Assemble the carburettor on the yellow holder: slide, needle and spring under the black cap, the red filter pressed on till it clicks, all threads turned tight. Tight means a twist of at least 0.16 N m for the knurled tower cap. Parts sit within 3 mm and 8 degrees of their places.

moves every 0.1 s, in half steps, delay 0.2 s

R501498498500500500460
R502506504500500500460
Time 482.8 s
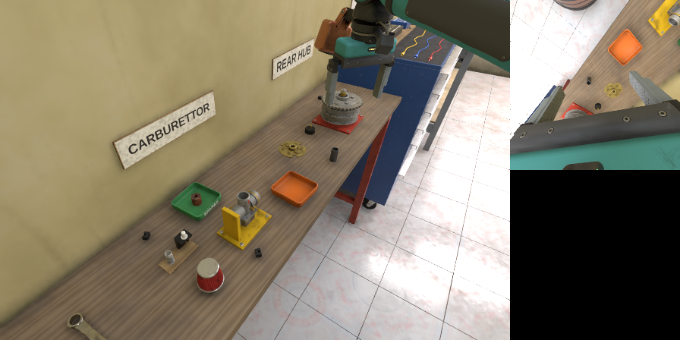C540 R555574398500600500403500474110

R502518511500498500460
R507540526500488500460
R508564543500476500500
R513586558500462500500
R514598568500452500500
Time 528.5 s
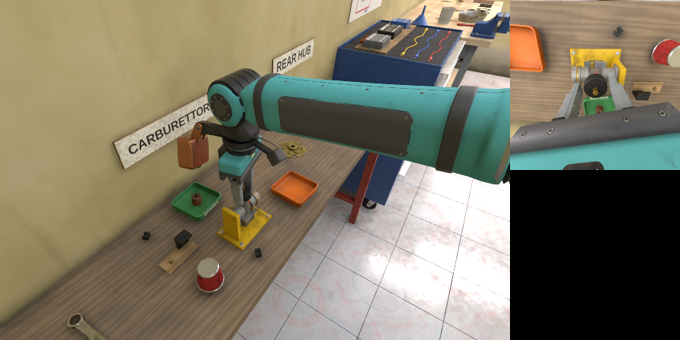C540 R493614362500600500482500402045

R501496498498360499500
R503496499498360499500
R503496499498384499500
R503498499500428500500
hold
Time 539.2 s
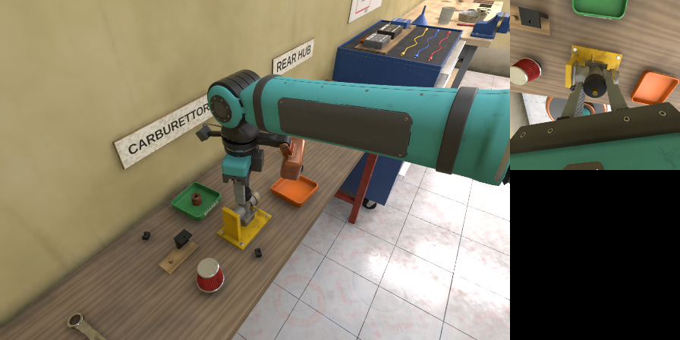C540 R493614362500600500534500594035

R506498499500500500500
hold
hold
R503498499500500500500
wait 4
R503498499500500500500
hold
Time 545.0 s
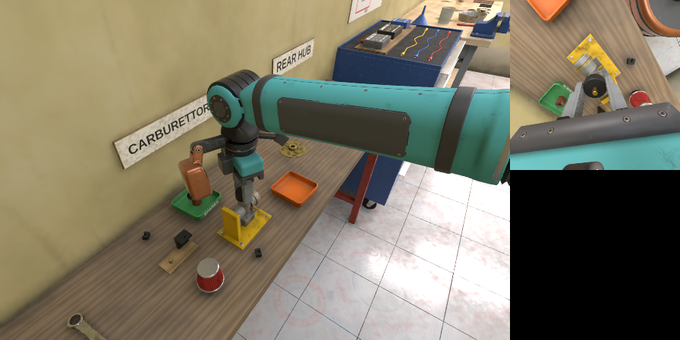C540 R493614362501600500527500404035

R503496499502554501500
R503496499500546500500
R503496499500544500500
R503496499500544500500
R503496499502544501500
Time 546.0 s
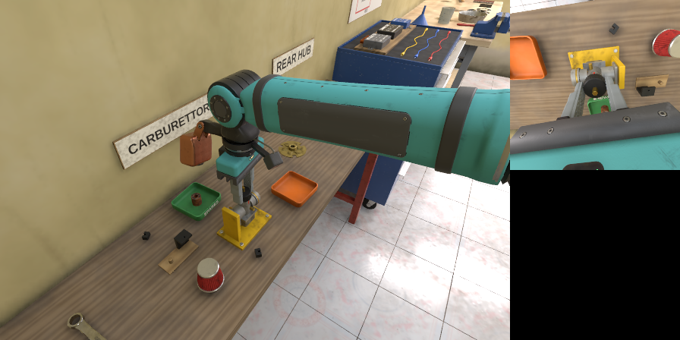C540 R493614362500600500446500416035

R503496499502572501500
R503496499503600499500
R503496499501622498500
R503496499501624498500
R503496499501602498500
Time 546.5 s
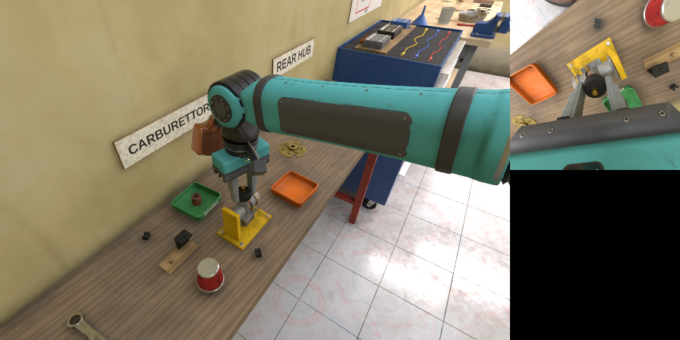C540 R493614362500600500411500455035

R504496500501574498500
R504496500501552498500
R504496500501544498500
R504496500501542498500
R504496500501548498500
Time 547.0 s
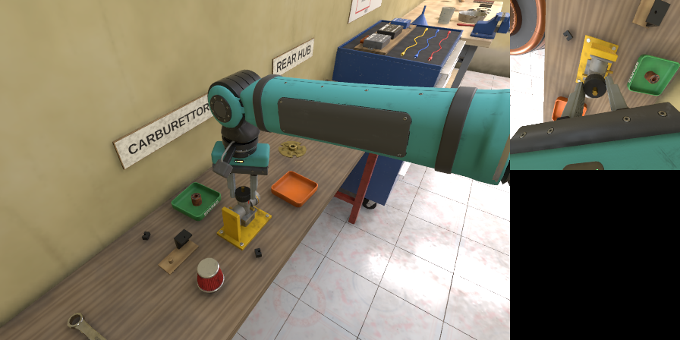C540 R493614362500600500402500518035

R504496500501572498500
R504496500501596498500
R504496500501592498500
R504496500501572498500
R504496500501552498500
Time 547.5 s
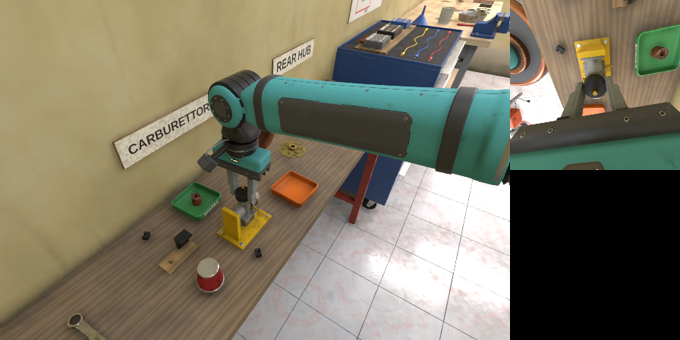C540 R493614362500600500423500564035

R504496500501544498500
R504496500501544498500
R504496500501542498500
R504496500498544499500
R504496500498542499500
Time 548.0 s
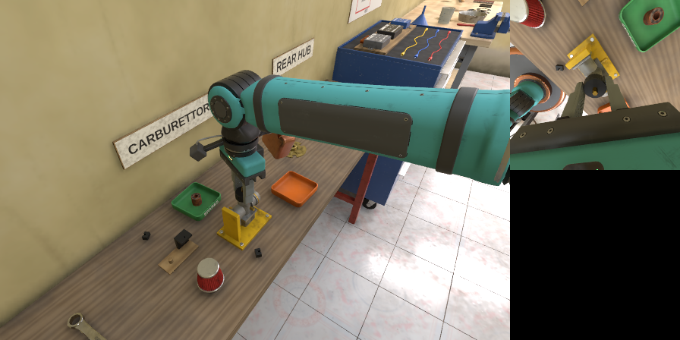C540 R493614362500600500454500589035

R504496500500544500500
R504496500501542498500
R504496500499542497500
R504496500499548497500
R504496500500572500500
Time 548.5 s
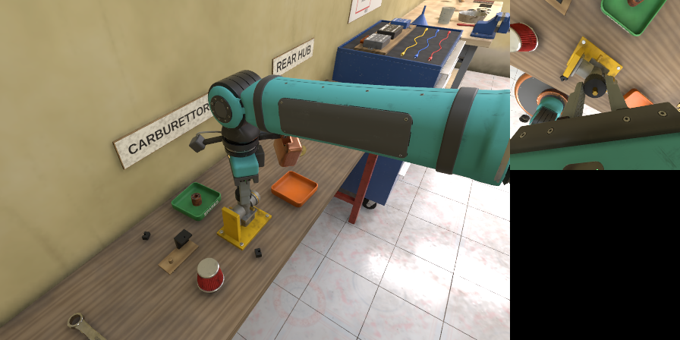C540 R493614362500600500485500599035

R504496500500592500500
R504496500500578500500
hold
hold
hold
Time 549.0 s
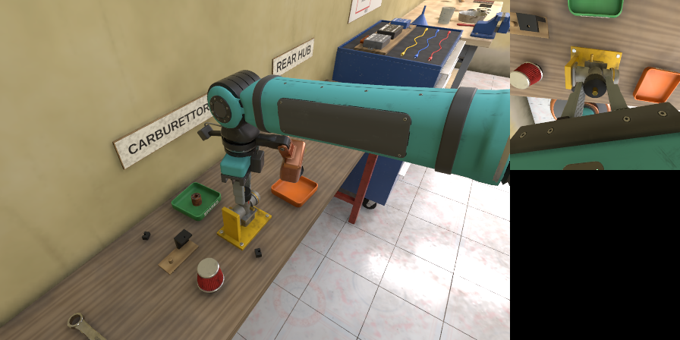C540 R493614362500600500536500593035

hold
R503498499500500500500
hold
hold
hold
R503498499500500500500
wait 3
R503498499500498500510
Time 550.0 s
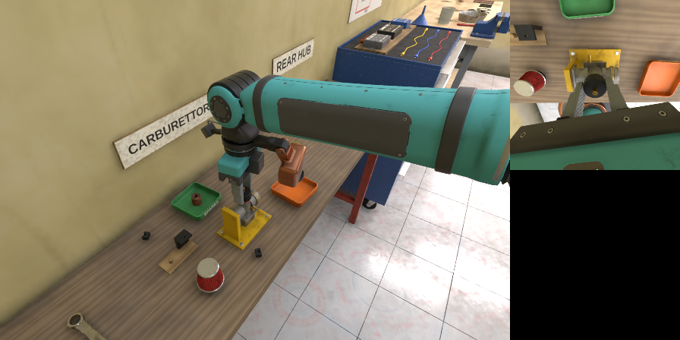C540 R493614362500600500540500592035

hold
hold
hold
R502496497500490500500
R504496498500452500500
R503496499500412500500
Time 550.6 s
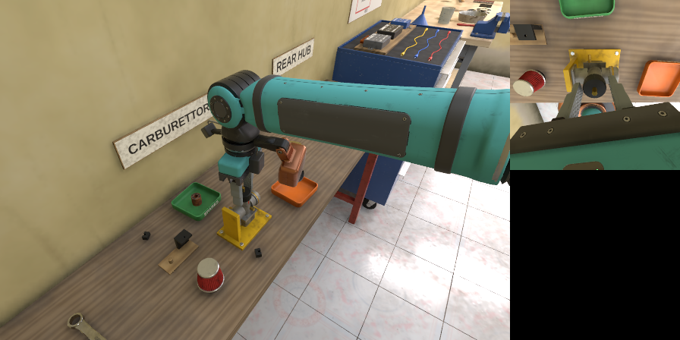C540 R493614362500600500539500592045

R503498499500382500500
R503498499500372500500
R504498498500368500500
R504496498500368500500
R503496499500368500500
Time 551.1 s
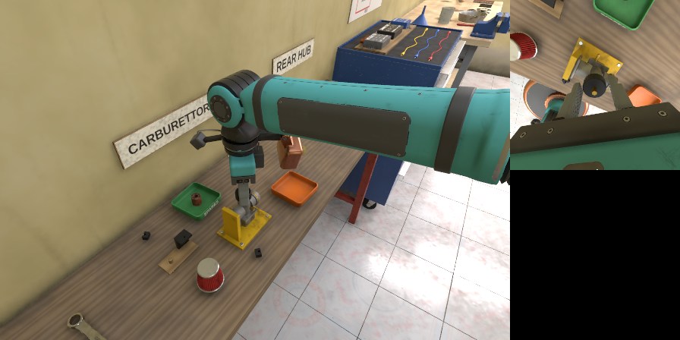C540 R493614362500600500470500595045

R501496498500368500500
R501498498500368500500
R501498498499368502500
R503498499499368502500
R503498499499368502500
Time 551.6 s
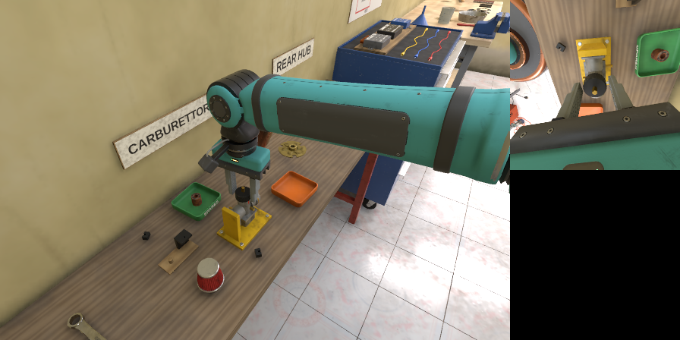C540 R493614362501600500404501528045

R503498499502368501500
R504496498502368501500
R504496498500368500500
R503496499500368500500
R503498499497368501500
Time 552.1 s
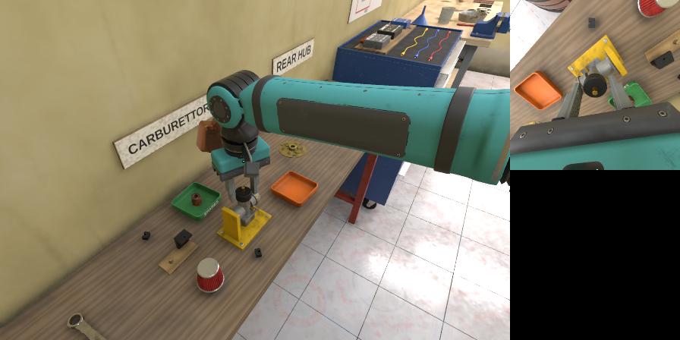C540 R493614362500600501424501435045

R503498499499368502500
R503498499499368502500
R501498498500366500500
R501498498500366500500
R501498498500368500500
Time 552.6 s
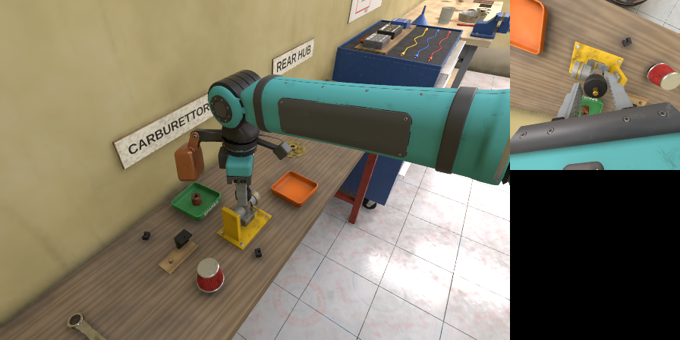C540 R493614362500600500512500401045

R503496499500368500500
R503496499498376499500
R503496499498412499500
R501498498500454500500
R501498498500486500500
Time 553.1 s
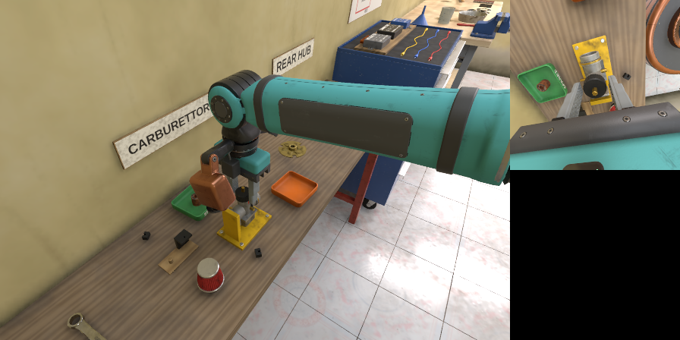C540 R493614362500600500589500454045

R502498497500498500460
R503498499500500500460
R503498499500502500465
hold
hold
